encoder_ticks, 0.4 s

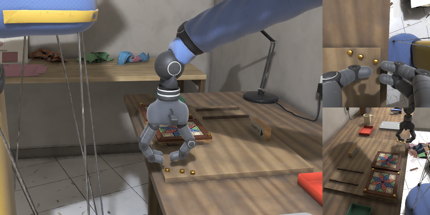R joints 70 37 -124 132 -63 -42 12, 343 -171 48, 0 0 -100, -98 22 0, 16, tips 0 -20 159, 15 19 160, -15 18 160. Torso joints 879. Camera 3 -1044 497, 33 89 -30, 94 -34 3
2842,2469,633,3547,1333,1565,2184,16,0,-20,159,15,19,160,-15,18,160,879

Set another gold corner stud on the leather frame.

2824,2475,633,3525,1355,1558,2148,16,0,-20,159,15,18,160,-15,18,159,879
